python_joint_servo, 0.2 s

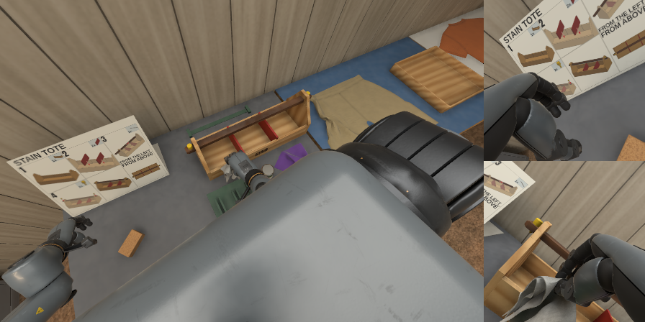R joints -15 51 -56 105 -72 -51 117, 379 -190 167, 49 -4 -87, 87 -2 49, 0, tips 19 42 123, 25 58 123, 6 50 126, -14 43 56. L joints 6 78 -60 111 -4 -34 92, 443 327 174, 0 -2 -100, -100 -6 0, 46, tips 17 -15 124, 26 -79 125, 6 -78 125, -13 -40 67. Torso joints 913. Base. Head -36 64. Camera 100 -36 847, 35 -26 -90, -58 -81 0
right.servo_j([-0.265, 0.894, -0.972, 1.827, -1.254, -0.884, 2.049])
right.gripper.move(0.000)
right.move_thumb(0.019, 0.042, 0.123)
right.move_index(0.025, 0.058, 0.123)
right.move_middle(0.006, 0.050, 0.126)
right.move_ring(-0.014, 0.043, 0.056)
left.servo_j([0.107, 1.353, -1.051, 1.939, -0.067, -0.595, 1.600])
left.gripper.move(0.046)
left.move_thumb(0.017, -0.015, 0.124)
left.move_index(0.026, -0.079, 0.125)
left.move_middle(0.006, -0.078, 0.125)
left.move_ring(-0.013, -0.040, 0.067)
torso.move(0.913)
base.move(0.000, 0.000, 0.000)
head.move(-0.625, 1.119)

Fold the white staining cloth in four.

right.servo_j([-0.272, 0.881, -0.967, 1.822, -1.260, -0.907, 2.057])
right.move_thumb(0.023, 0.078, 0.102)
right.move_index(0.024, 0.044, 0.117)
right.move_middle(0.006, 0.029, 0.112)
right.move_ring(-0.013, 0.043, 0.057)
left.move_middle(0.006, -0.079, 0.125)
